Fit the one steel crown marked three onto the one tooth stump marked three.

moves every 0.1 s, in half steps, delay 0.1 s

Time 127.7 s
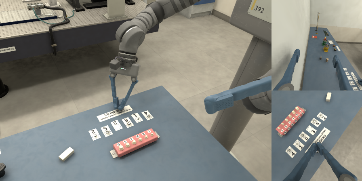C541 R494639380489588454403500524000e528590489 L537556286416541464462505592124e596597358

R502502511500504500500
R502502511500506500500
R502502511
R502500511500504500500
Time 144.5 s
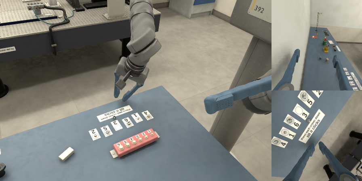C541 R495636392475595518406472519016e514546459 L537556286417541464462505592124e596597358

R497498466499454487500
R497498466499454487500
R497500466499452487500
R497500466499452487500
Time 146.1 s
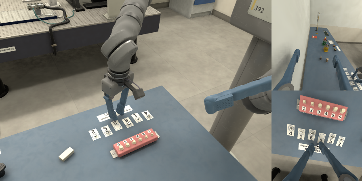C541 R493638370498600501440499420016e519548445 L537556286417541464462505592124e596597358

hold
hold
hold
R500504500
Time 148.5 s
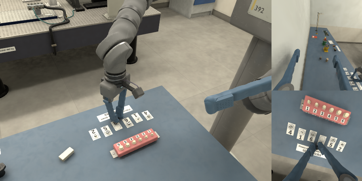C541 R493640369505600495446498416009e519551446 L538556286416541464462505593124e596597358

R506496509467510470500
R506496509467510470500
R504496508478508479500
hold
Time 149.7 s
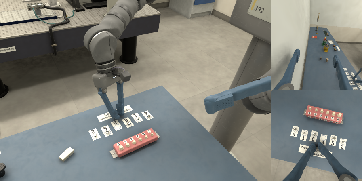C541 R494639371523594473439493421009e515558461 L537556286417541464462505592124e596597358

hold
hold
R500500500
R500496500
R500492500500502500500
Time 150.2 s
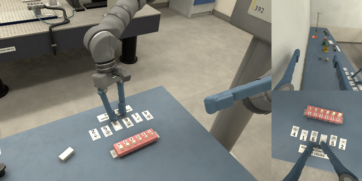C541 R494639371523594473439493421030e515558461 L537556286417541464462505592124e596597358

R498490499503514500500
R500492497507528497500
R498496496511540498500
R497498498511544498500
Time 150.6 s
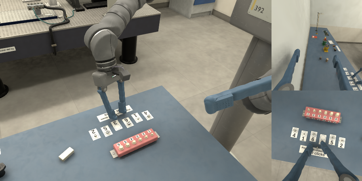C541 R494637371522594473433494426030e515557462 L537556286417541464462505592124e596597358

R497498498510544500500
R497496500510544500500
R497496500511544498500
R496496499513544499500
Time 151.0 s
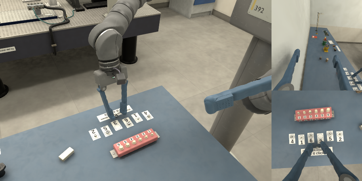C541 R494637370515595475416499446030e515556462 L537556286417541464462505592124e596597358

R497498500513542499500
R497498500512542501500
R498500503510542500500
R498502503511544498500
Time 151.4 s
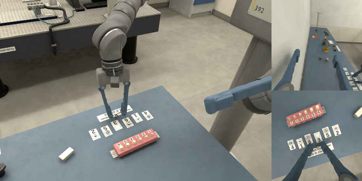C541 R493637370509597478405503470030e515554461 L537556286417541464462505592124e596597358

R498502503511544498500
R498502503511544498500e504504488
R498504503512544501500
R498504503513544499500
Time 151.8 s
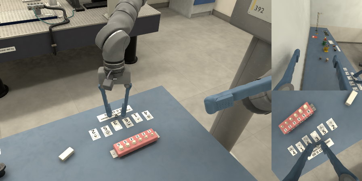C541 R493637371505598483400505497030e515554459 L537556286417541464462505592124e596597358

R498506503513542499500
R498504503511542498500
R497504505510542500500
R497504505510544500500
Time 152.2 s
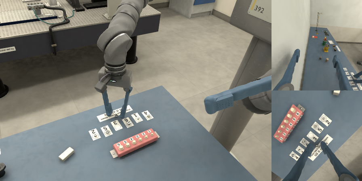C541 R492638372502599489403505523030e516554456 L537556286417541464462505592124e596597358

R498504503512544501500
R498504503513542499500
R499502504510538500500
R499502504508534499500
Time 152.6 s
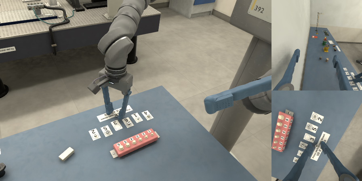C541 R492638372500600495412502548030e517554452 L537556286417541464462505592124e596597358

R500502503506522499500
R499502502
hold
hold
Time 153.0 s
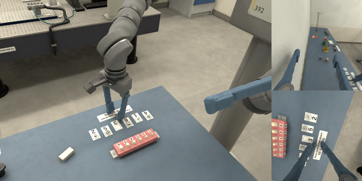C541 R492639373501600499421501561030e518554450 L537556286417541464462505592124e596597358

hold
R498504499
R496508499500500503500
R494508501
R496506502
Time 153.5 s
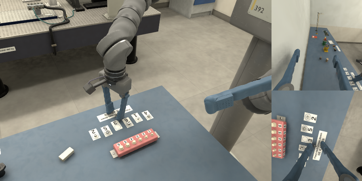C541 R491639373500600500421500561030e518554450 L537556286417541464462505592124e596597358

R495504504
R494502505
hold
R495498504
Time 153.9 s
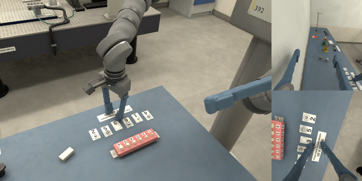C541 R490640373499600500421500561030e518554450 L537556286417541464462505592124e596597358

R498496503
R496494502
R496494502
R495496504
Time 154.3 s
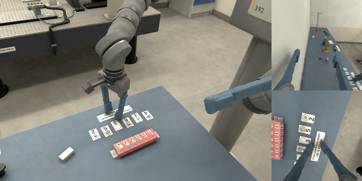C541 R490640374499600500421500561030e518554450 L537556286417541464462505592124e596597358

R494496505
R494494505
R494494505
R494494505
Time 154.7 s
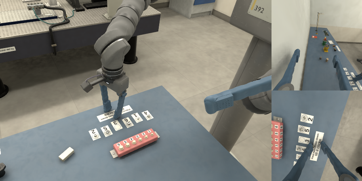C541 R489639375499600500421500561030e517553451 L537556286417541464462505592124e596597358

R493496507
R491498506
R491500506
R491500506
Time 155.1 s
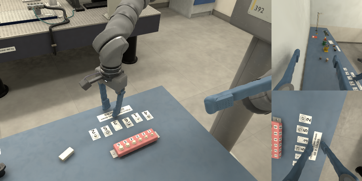C541 R487638376499600500421500561030e517553452 L537556286417541464462505592124e596597358

R493500507
R493502507
R494500505
R494500505
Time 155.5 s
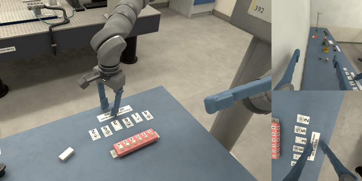C541 R486638377499600500421500561030e517553452 L537556286417541464462505592124e596597358

R494498505
R494498505
R494496505
R494496505
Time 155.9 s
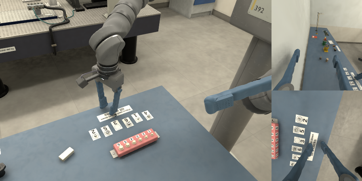C541 R485638378499600500421500561030e517553453 L537556286417541464462505592124e596597358

R494494505
R495494504
hold
hold
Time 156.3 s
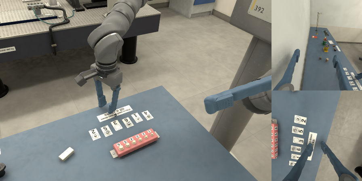C541 R484637379499600500421500561030e516552454 L537556286417541464462505592124e596597358

hold
R511500491
R524502480500500497500
R534506473
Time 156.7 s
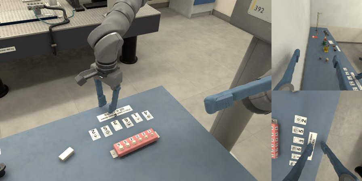C541 R484637378499600500421500561030e516552453 L537556286417541464462505592124e596597358

R534510473
R525514481
R515516489
R505514496
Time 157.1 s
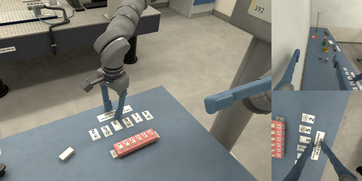C541 R490639374501600500421501561030e517553450 L537556286417541464462505592124e596597358

hold
hold
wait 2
R498502499500500503500
R493502503
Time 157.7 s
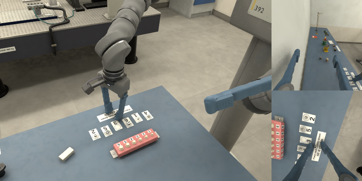C541 R490640374501600499421501561030e518554450 L537556286417541464462505592124e596597358

R491502506
R486498512
R482496515
R482494515
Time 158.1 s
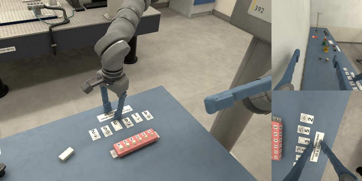C541 R489640375499600500421500561030e518554450 L537556286417541464462505592124e596597358

R482492515
R482492515
R482492515
R485494511
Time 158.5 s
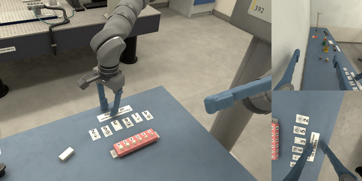C541 R485639377499600500421500562030e517553452 L537556286416541464462505592124e596597358

R486496510
R494492505
R501488498
R515490489
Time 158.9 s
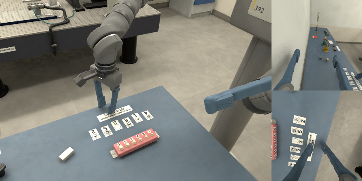C541 R483638379499600500421500562030e516552453 L537556286417541464462505592124e596597358

R523496482
R520500485
hold
hold
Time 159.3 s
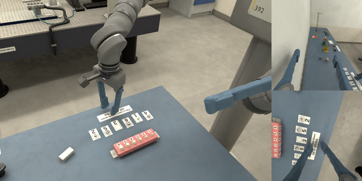C541 R486637376499600500421500562030e517552452 L537556286417541464462505592124e596597358

hold
R501500498500498500486
hold
hold
hold
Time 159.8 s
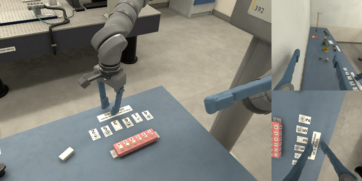C541 R487637376499600500421500561026e517552452 L537556286417541464462505592124e596597358

hold
hold
R500500500500502500500
R498500499498506503500
R498500499494510505500
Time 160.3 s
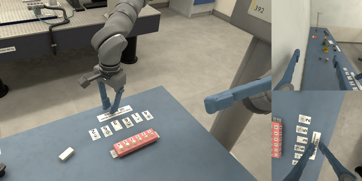C541 R487637376499600500421499561016e517552452 L537556286417541464462505592124e596597358

R500500497490516510500
R500500497488520514500
R498500496486524517500
R498500496483526517500
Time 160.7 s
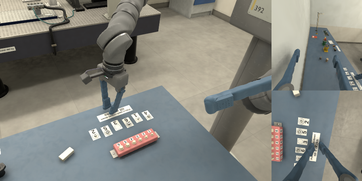C541 R487637376492600494427498569016e515552456 L537556286416541464462505593124e596597358

R498500496482528519500
R499500494482528519500
R501500496483526517500
R501500496487522515500
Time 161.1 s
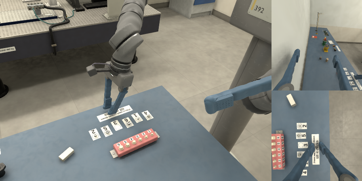C541 R486637375480597486440499580016e514554463 L537556286416541464462505593124e596597358

R500500497489518512500
R500500497491512509500
R500510500
R500516500
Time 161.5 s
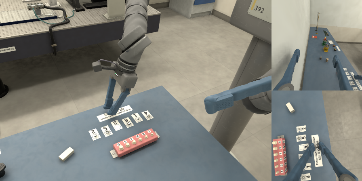C541 R486637374471594482449501586016e514556467 L537556286416541464462505593124e596597358

R500518500
R501514498
R503506492
R506502485
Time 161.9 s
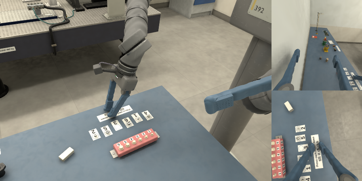C541 R486639374471594482449501586016e514558467 L537556286417541464462505592124e596597358

R511500474
R516500467
R519500462
R519500462
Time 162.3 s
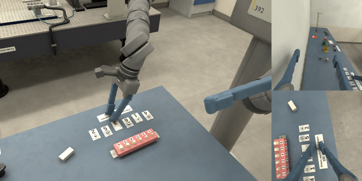C541 R488640370471594482449501586016e515558463 L537556286417541464462505592124e596597358

R517500465
R513500470
R508500481
hold
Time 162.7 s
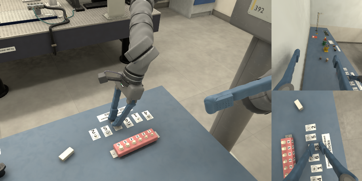C541 R491640364471594482449501586016e517559457 L537556286417541464462505592124e596597358

hold
hold
R499500504505502493500
R497500508509502487500
R495500511513502482500
